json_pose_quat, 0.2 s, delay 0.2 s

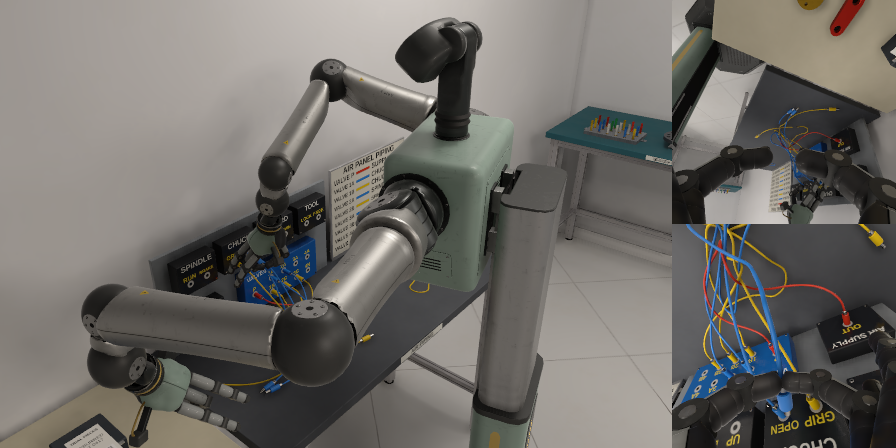R 512 -13 253, 28 -16 -95, 59 81 4, 0, tips 0 -11 129, 23 78 145, 0 6 131, -23 78 145. L 347 497 328, 5 -56 -83, 99 10 -1, 17, tips 0 18 129, 23 -103 129, 0 -16 131, -23 -103 129. Base. Camera -224 1082 1077, 38 -79 -47, -90 -43 -2
{"right": {"position": [0.512, -0.013, 0.253], "rotation": [0.158, 0.309, 0.937, -0.033], "gripper": 0.000, "thumb": [0.000, -0.011, 0.129], "index": [0.023, 0.078, 0.145], "middle": [0.000, 0.006, 0.131], "ring": [-0.023, 0.078, 0.145]}, "left": {"position": [0.347, 0.497, 0.328], "rotation": [0.214, 0.641, 0.710, -0.199], "gripper": 0.017, "thumb": [0.000, 0.018, 0.129], "index": [0.023, -0.103, 0.129], "middle": [0.000, -0.016, 0.131], "ring": [-0.023, -0.103, 0.129]}, "base": [0.000, 0.000, 0.000]}

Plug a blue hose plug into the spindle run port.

{"right": {"position": [0.554, 0.084, 0.236], "rotation": [0.150, 0.189, 0.971, -0.010], "thumb": [0.000, -0.004, 0.125], "middle": [0.000, -0.004, 0.125]}, "left": {"index": [0.023, -0.102, 0.130], "middle": [0.000, -0.017, 0.131]}}
